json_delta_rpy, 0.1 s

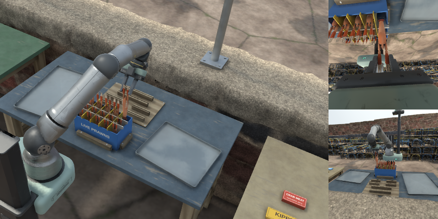R 512 -102 306, -62 1 -78, 0 -100 -1, 33. Base. Camera -639 -761 1401, 69 27 -67, 45 -88 11

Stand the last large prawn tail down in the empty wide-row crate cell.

{"arm": {"position": {"x": 0.9, "y": 0.5, "z": -20.9}, "grip": 0.24}}
